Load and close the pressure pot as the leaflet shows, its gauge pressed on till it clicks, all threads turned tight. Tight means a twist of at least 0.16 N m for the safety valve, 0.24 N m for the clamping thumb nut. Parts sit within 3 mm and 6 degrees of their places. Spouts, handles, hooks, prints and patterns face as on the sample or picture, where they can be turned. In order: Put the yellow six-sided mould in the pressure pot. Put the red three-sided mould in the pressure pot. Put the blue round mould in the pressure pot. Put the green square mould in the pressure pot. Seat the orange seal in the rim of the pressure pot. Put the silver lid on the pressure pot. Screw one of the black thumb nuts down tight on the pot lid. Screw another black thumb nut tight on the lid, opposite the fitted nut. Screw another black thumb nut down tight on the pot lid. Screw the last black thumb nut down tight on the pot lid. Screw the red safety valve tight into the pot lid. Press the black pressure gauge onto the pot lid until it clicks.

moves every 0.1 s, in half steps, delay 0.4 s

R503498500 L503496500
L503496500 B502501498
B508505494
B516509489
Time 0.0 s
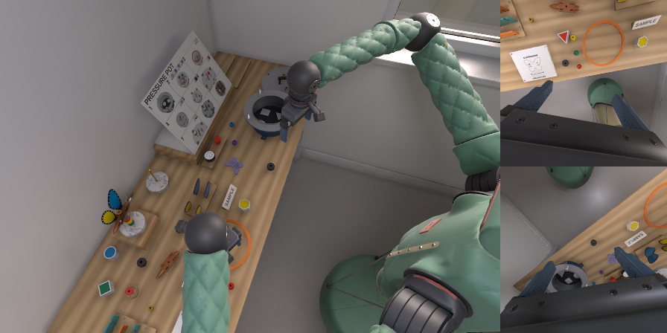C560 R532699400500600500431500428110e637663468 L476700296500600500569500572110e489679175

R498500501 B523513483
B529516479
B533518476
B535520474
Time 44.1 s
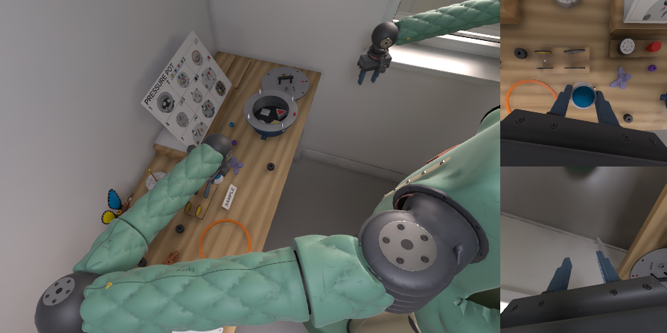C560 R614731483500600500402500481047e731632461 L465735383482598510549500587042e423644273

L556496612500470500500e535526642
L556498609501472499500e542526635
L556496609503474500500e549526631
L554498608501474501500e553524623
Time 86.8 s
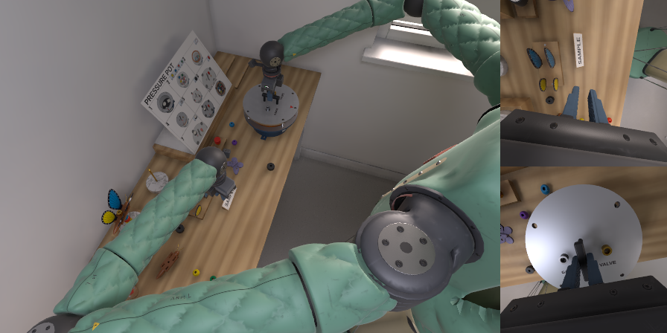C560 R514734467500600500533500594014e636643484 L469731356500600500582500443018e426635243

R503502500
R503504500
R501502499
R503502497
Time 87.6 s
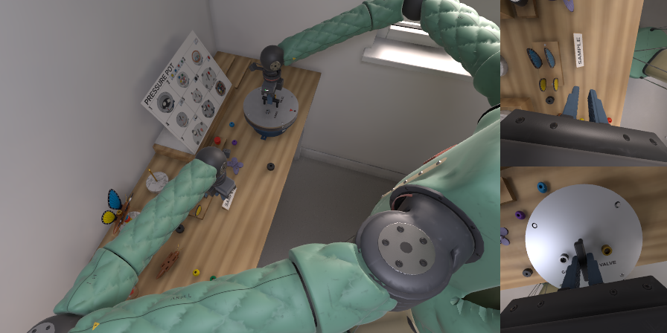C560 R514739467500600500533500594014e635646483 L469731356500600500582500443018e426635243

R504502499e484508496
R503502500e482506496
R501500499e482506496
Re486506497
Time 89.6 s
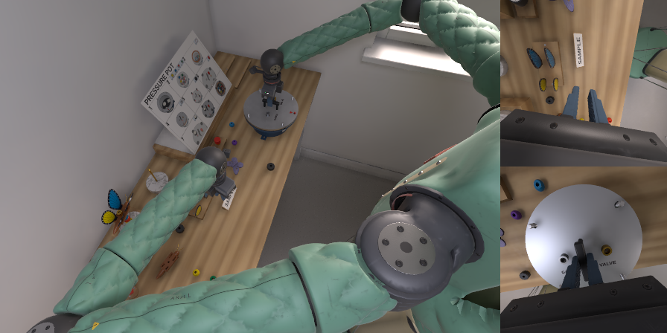C560 R515742467500600500533500594022e635646483 L469731356500600500582500443018e426635244

hold
hold
hold
R503480497
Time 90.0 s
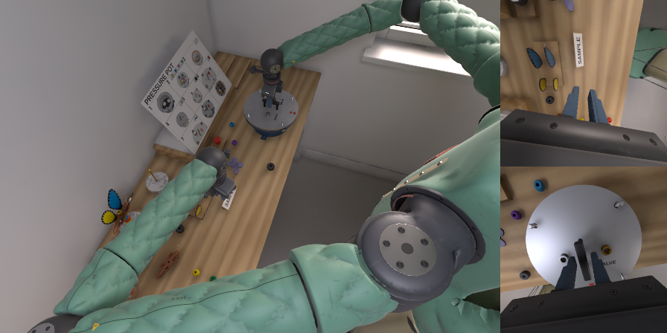C560 R515742467500600500533500594028e634646483 L469731356500600500582500443018e426635244

R503462491500496500500
R502444466500480500500
R502440435500460500520
R500462400500442500500
R501496378500434500500e455502492
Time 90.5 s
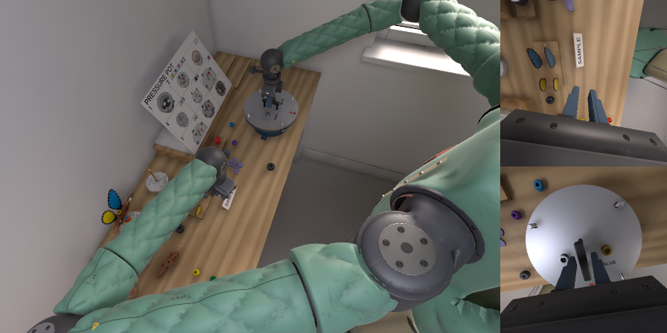C560 R514740467500600500533500594028e635645483 L469731356500600500582500443018e426635244

R500518367500430500500e442510488
R499524371500432500500e436514486
R499532368500428500500
R501536376500430500500 L503496500
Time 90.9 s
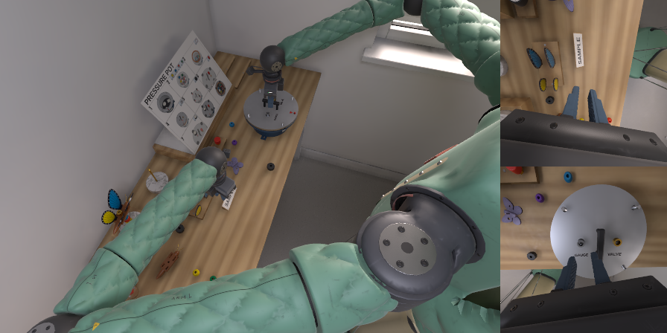C560 R514731451500600500501500600045e631641483 L469731355500600500582500443018e426635244

R502558383500432500500
R502576402500438500500
R503588433500450500500e447550474
R501582465499462501500e461546477
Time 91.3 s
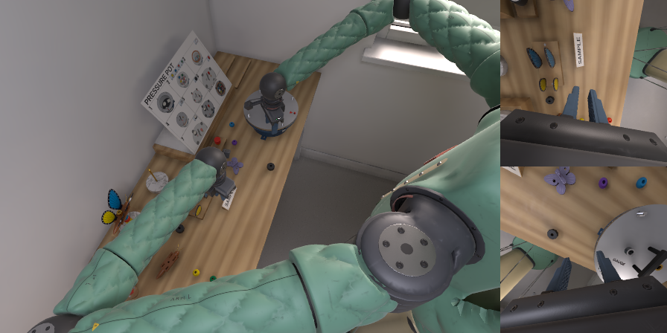C560 R513737424500600500451500587048e618644480 L469731356500600500582500443018e426635244

R501568484499480501500e477538483
R504546496500494500500
R503526500
R503512500
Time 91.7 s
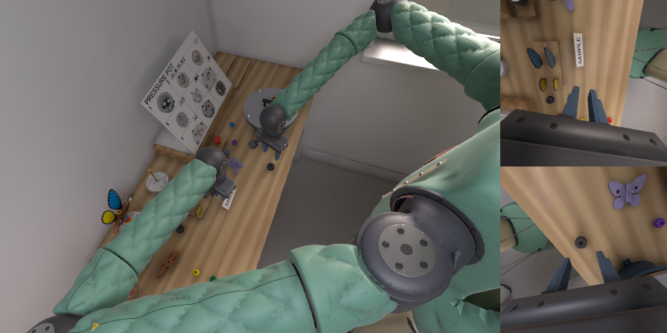C560 R513754406500600501420500560048e607653475 L469731355500600500582500443018e426635244

hold
hold
hold
R503512500
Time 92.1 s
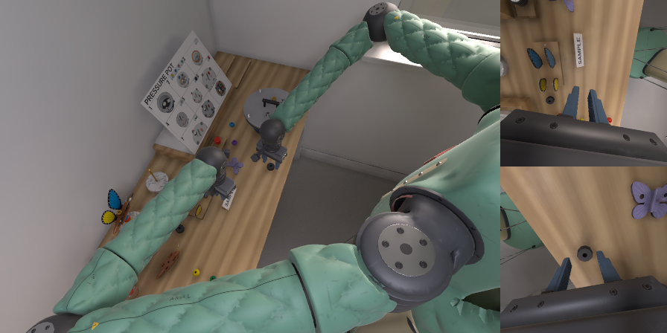C560 R513763405500600500417500555048e606657473 L469731356500600500582500443018e426635244

R501528501499500501500
R503534500
R503528500
R501516499
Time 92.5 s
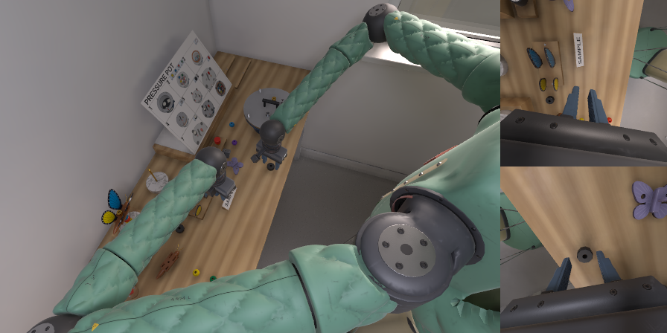C560 R513764405500600500417500555048e606658473 L469731355500600500582500443018e426635244

hold
hold
R503496500500500500460
R503496500500500500460
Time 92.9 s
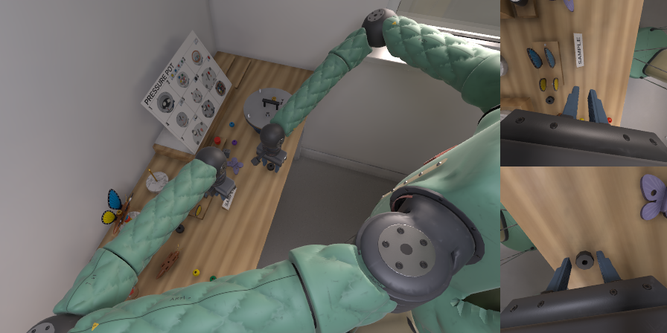C560 R513771405500600500417500555048e606662472 L469731356500600500582500443018e426635244

R503496500500500500460
R503498500500500500469
hold
hold
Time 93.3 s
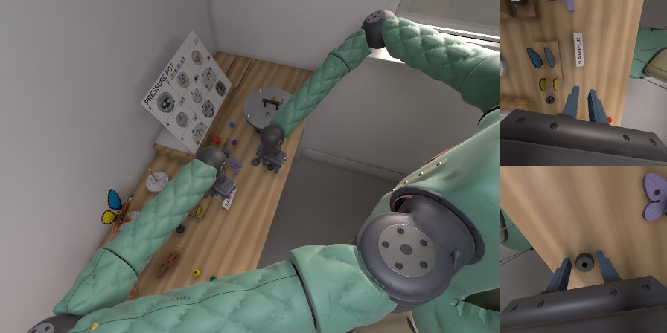C560 R513771405500600500417500555031e606662472 L469731355500600500582500443018e426635244

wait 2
R503480500
R503458500500498500500
R501426501500490500500
R504406504500476500500
R510390518500458500500e509418520
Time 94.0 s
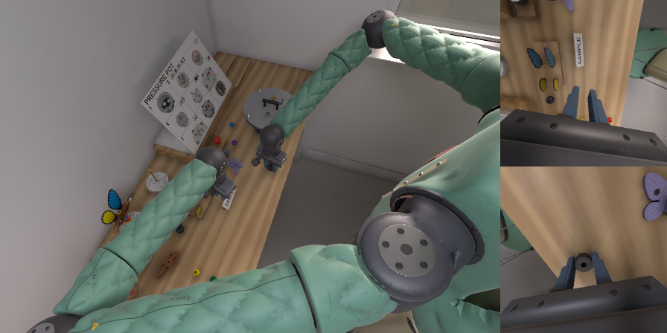C560 R513771405500600500417500555030e606662472 L469731356500600500582500443018e426635244

R518388536500444500500e520406522
R525404563500434500500e544416526
R533426587500426500500e560434524
R540456605500424500500e568450521
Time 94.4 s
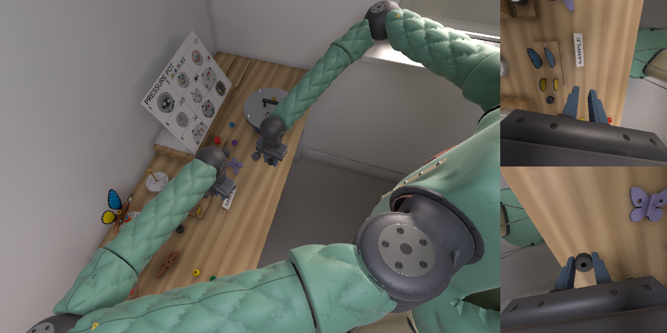C560 R513755406500600500410500544030e608648476 L469731356500600500582500443018e426635244

R543480614500424500500
R543496617501426499500
R543498619501428499500
R543498614501434499500
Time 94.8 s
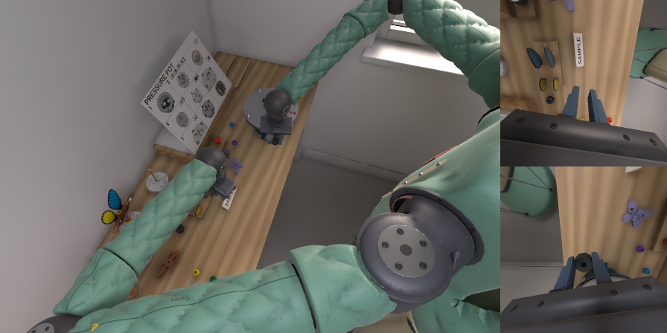C560 R518737421499600500400499496030e622632482 L469731356500600500582500443018e426635244

R543496617500438500500
R543498617501444501500e555494506
R542500612501450501500e542494502
R537502600501458501500
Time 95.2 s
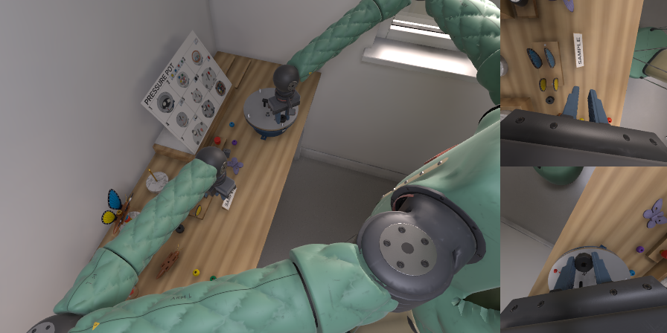C560 R527736445500600500416500446030e638628485 L469731356500600500582500443018e426635244

R531504577500470500500
R519512546501484499500
R509520522
R503518503
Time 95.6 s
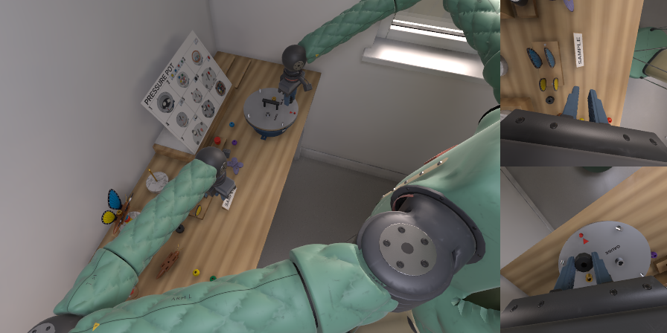C560 R536736470500600500443500418030e650626486 L469731356500600500582500443018e426635244

R503510500
R503504500
hold
R504498499
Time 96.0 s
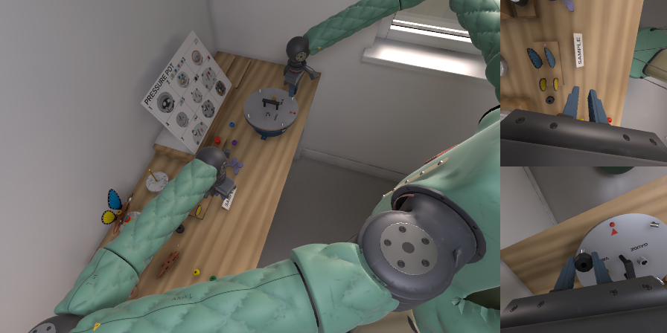C560 R539740478500600500452500412030e652628486 L469731356500600500582500443018e426635243

hold
hold
hold
hold
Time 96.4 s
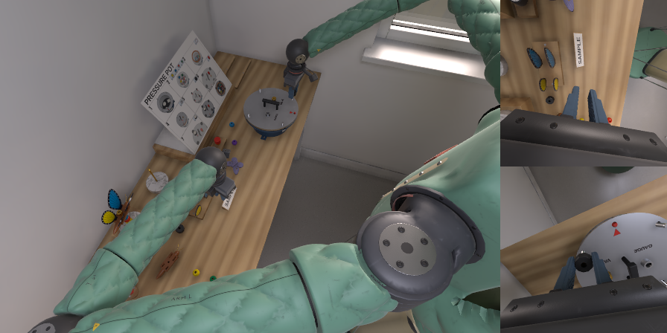C560 R539741479500600500451500413030e652628486 L469731356500600500582500443018e426635244

hold
R503500500
R503504500
R504506499
R504508499
R501508499
R501508499
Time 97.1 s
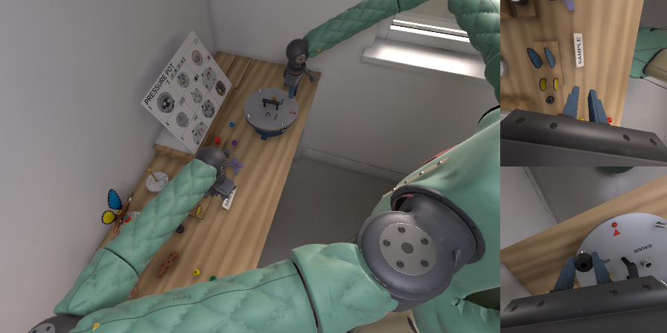C560 R539741478500600500451500413030e652629486 L469731356500600500582500443018e426635243

R501508499
R501508499
R503506500
hold
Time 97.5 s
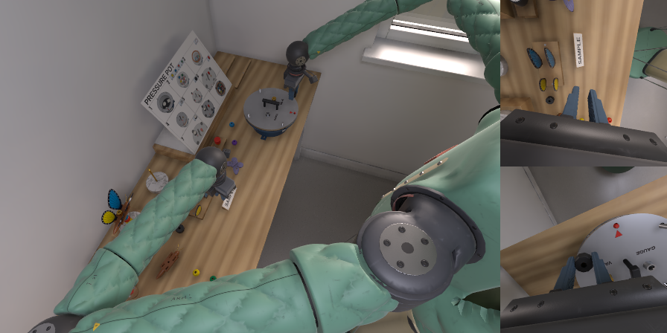C560 R539744478501600500451501413030e651630486 L469731356500600500582500443018e426635244

hold
R500500500500544503500e484508499
R499500499499590501500
R499500499500612500500
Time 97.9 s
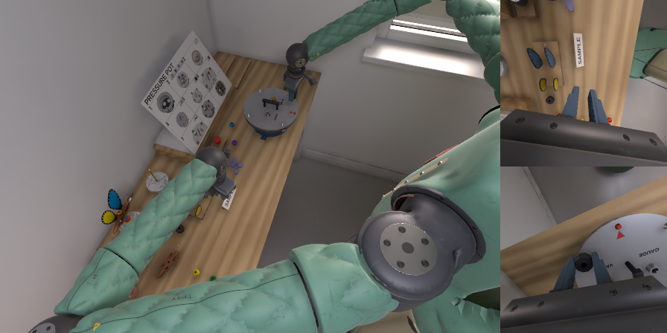C560 R539745478500600500451500413030e651631486 L469731356500600500582500443018e426635244

R499500499501610501500e492518500
R499500499500610503500
R499502499501610501500
R497502500500610500500e487512499
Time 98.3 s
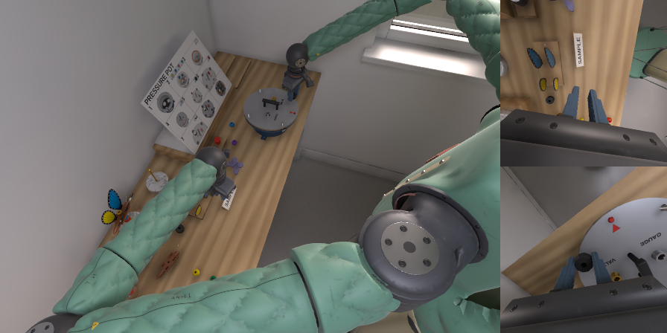C560 R539745478500600500420500440030e651632485 L469731355500600500582500443018e426634244

R497502500500612503500
R497502500501610501500
R499502501500610500500e493520499
R499502501500612503500
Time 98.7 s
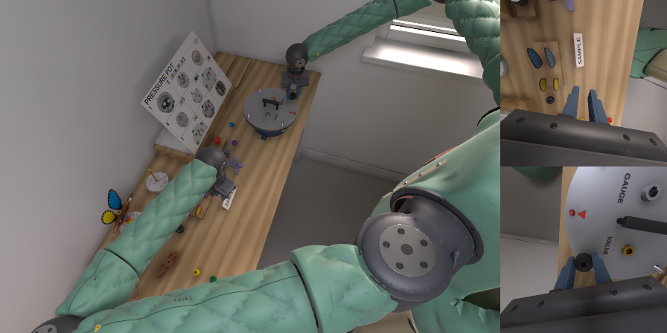C560 R539745478500600500401500516030e652633486 L469731356500600500582500443018e426635243

R499502501501614501500e493518499
R499502501500614500500
R499502501500610503500e493516499
R499502501501612501500
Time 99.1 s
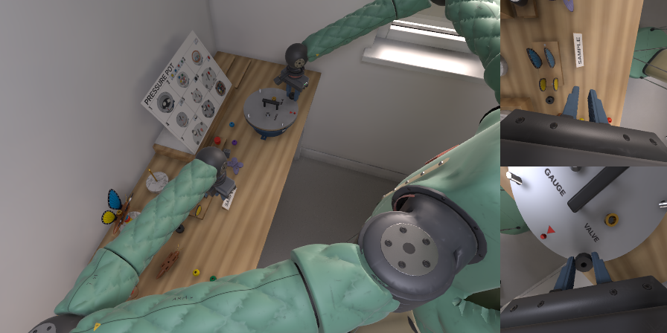C560 R538746478500600500443500582030e653636485 L469731356500600500582500443018e426635244

R500502503501610501500
R500502503501612501500e496518499
R501502501501612501500
R501502501501610501500
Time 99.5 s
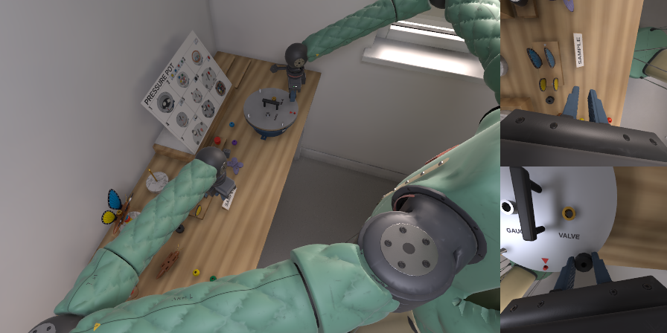C560 R538746479500600500520500598030e653637485 L469731356500600500582500443018e426635244

R501502501501612501500e493516499
R501502501501612501500
R501502501501612501500
R503502500500612500500e494522497
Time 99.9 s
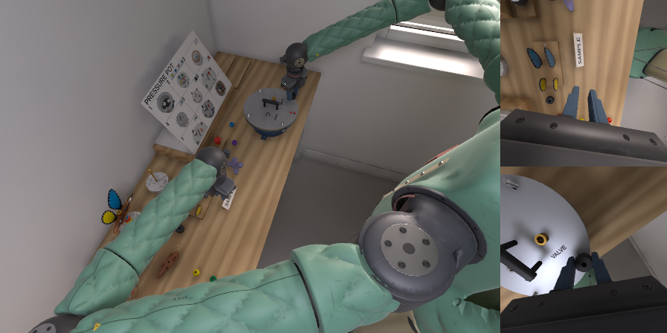C560 R538746479500600500585500553030e655640485 L469731355500600500582500443018e426635244

R503502500500610500500
R501502499500610500500
R501502499500606500500e491520497
R501502499500568500500
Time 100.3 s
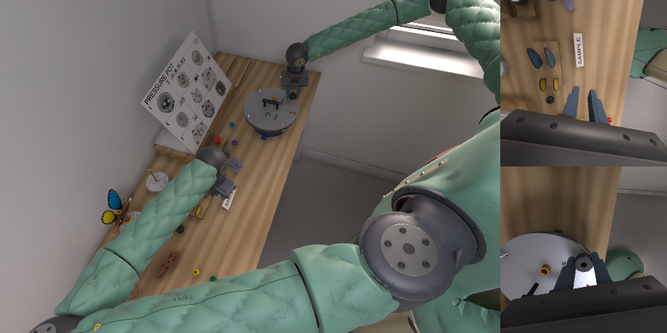C560 R539746479500600500597500474030e656643485 L469731356500600500582500443018e426635244

hold
hold
hold
R503498500
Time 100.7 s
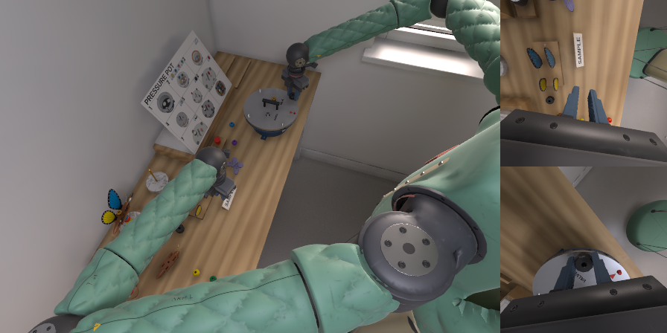C560 R539746479500600500553500415030e658645484 L469731356500600500582500443018e426635244

hold
hold
hold
hold
hold
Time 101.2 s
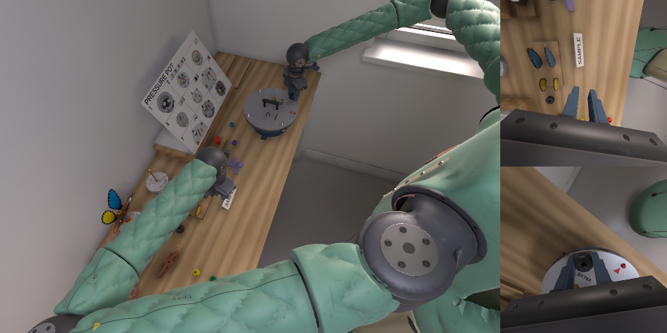C560 R539746479500600500549500413030e658645484 L469731356500600500582500443018e426635244

R504496499
hold
R504496499500500500514
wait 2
R503498500
R500500500500490500500
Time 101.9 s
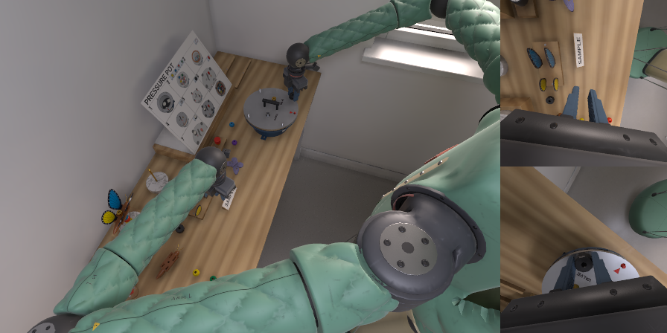C560 R539746479500600500549500413030e658645484 L469731356500600500582500443018e426635244

R499502499500452500500
R497502500500412500500
R499500501500396500500e479492502
R500498500501392501500
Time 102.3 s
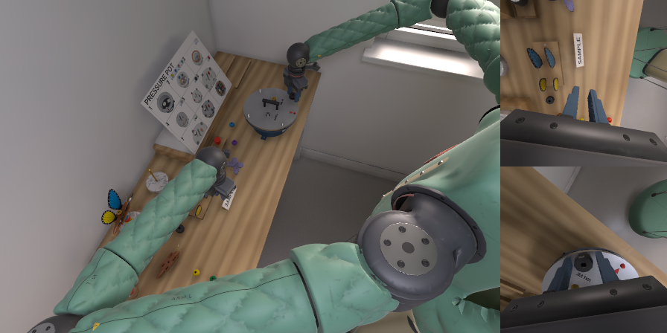C560 R539746479500600500549500413044e658645484 L469731355500600500582500443018e426635244

R503496500501390501500
R504496499500390500500e482488502
R504498499500392500500
R501498499500390500500
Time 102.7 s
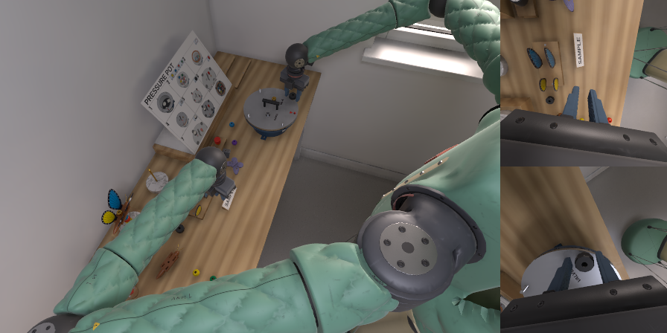C560 R538746479500600500591500458044e656643485 L469731356500600500582500443018e426635244

R501498499500392500500e483496500
R503498500501392501500
R503498500501392501500
R504498499500390500500e483496500
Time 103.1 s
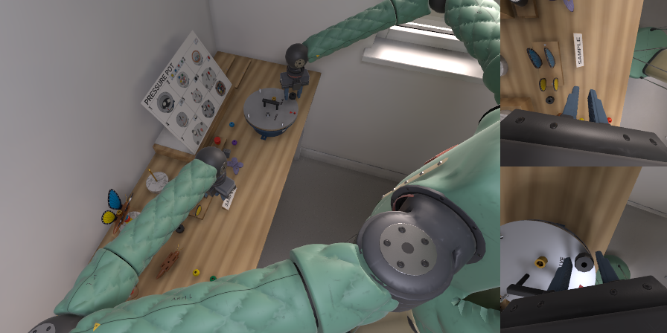C560 R538746479500600500593500536044e655640485 L469731356500600500582500443018e426635243

R503496500500392500500
R503496500500392500500e480492500
R501498499500390500500
R501496499500390500500
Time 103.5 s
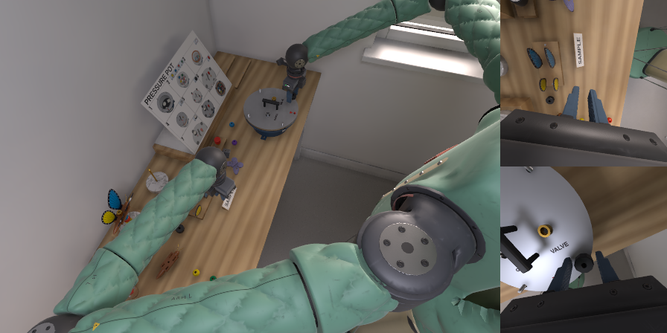C560 R538746479500600500539500592044e654638485 L469731356500600500582500443018e426635244

R504498499500388500500e483496500
R503498500500388500500
R503498500500392500500
R503498500500392500500e486496500
